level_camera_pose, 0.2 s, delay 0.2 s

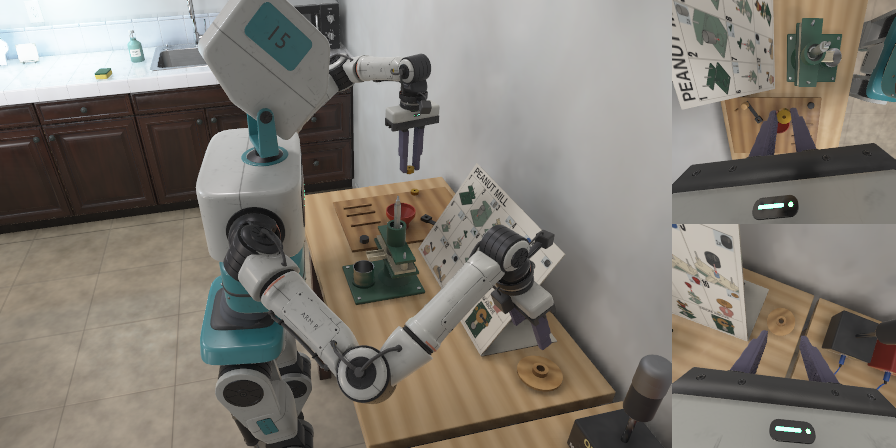R 354 744 725, 38 91 18, 42 0 -91, 60. L 175 647 1232, 0 100 0, -94 0 -35, 25. Base. Camera 924, -2 56 83, 100 3 0
R588686431538591518542500409060 L544662558500600500406500465025 B500500500

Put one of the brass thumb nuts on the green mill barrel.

R589686431 L537655537500600500453500412000
